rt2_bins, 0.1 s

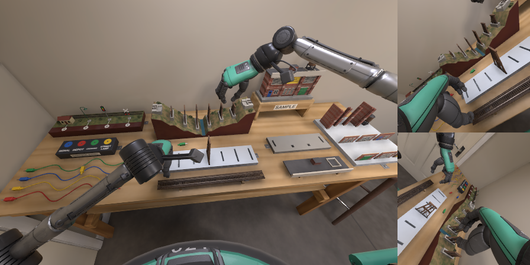R 528 -163 1130, 25 4 -97, 1 100 4, 17, tips 15 30 124, 24 63 125, 6 63 125, -10 40 66, -21 39 59. L 350 64 1011, 1 0 -100, -100 0 -1, 50, tips 15 -15 124, 23 -79 125, 6 -79 125, -10 -40 66, -21 -39 60. Base. Head -6 46. Camera 88 -8 1439, 68 -7 -73, -10 -99 0

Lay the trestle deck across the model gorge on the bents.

0 120 111 130 128 128 128 209 128 128 128 128 128 128 128 128 128 128 128 128 128 128 128 125 109 123 128 128 128 122 128 128 128 128 128 128 128 128 128 128 128 128 128 128 128 128 128 128 128 128
